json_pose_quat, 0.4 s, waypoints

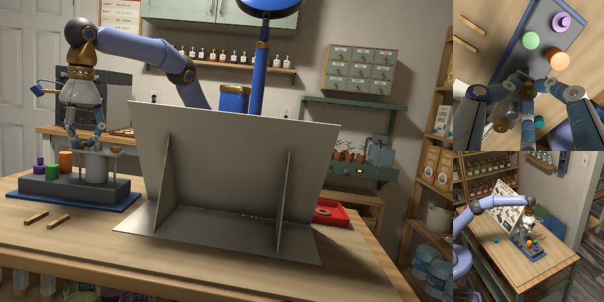R 630 -14 155, 0 0 -100, -91 -42 0, 20, tips 0 -18 146, 14 8 146, -18 9 147. Base. Camera 1144 658 313, -87 -45 -18, -47 88 11
{"arm": {"position": [0.630, -0.014, 0.155], "rotation": [0.002, 0.844, -0.537, 0.000], "gripper": 0.020, "thumb": [0.000, -0.018, 0.146], "index": [0.014, 0.008, 0.146], "middle": [-0.018, 0.009, 0.147]}, "base": [0.000, 0.000, 0.000]}

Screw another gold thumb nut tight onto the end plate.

{"arm": {"position": [0.629, -0.014, 0.156], "rotation": [0.001, 0.681, -0.733, -0.001], "gripper": 0.005, "thumb": [0.000, -0.011, 0.143], "index": [0.003, 0.008, 0.142], "middle": [-0.005, 0.000, 0.140]}}
